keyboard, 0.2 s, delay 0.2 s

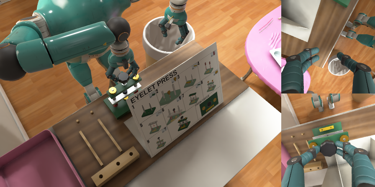R -63 690 480, 0 100 0, 90 0 44, 38, tips 0 -28 145, 12 26 146, -12 28 147. L 137 686 680, 0 100 0, -86 0 52, 46, tips 0 32 145, 12 -31 146, -12 -31 146. Base. Camera 900, 0 86 51, 100 -1 0

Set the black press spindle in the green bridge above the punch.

R> e26 x15
